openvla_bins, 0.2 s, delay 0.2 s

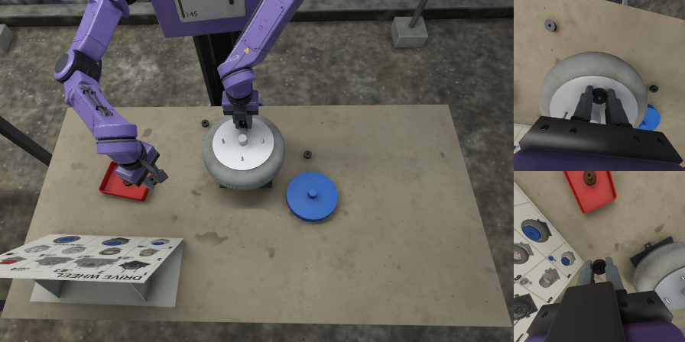R -277 22 835, 4 42 91, 42 -83 37, 24. L -40 -143 940, 4 42 91, 100 0 -4, 25. Base. Camera 957, -3 -42 -91

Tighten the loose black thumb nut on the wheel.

128 128 128 128 128 128 37 128 128 128 130 165 206 0 128 128 128
